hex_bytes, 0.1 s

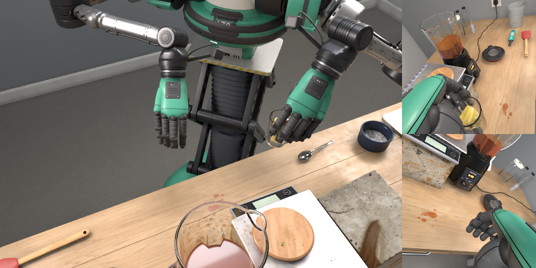R -51 664 638, 0 100 -1, -1 -1 -100, 63, tips 15 8 124, 21 86 125, 4 86 125, -12 87 122, -28 88 109. L 163 560 559, -30 94 14, 41 -1 91, 37, tips 15 -20 124, 21 -72 126, 3 -72 126, -12 -65 122, -28 -67 109. Camera 822, 0 73 69, 100 0 0

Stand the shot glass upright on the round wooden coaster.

8008008008008008005938008008008008008008008008008008008008008008007BF7017968327F67A7C59800800800800800800800800800800800800800800800
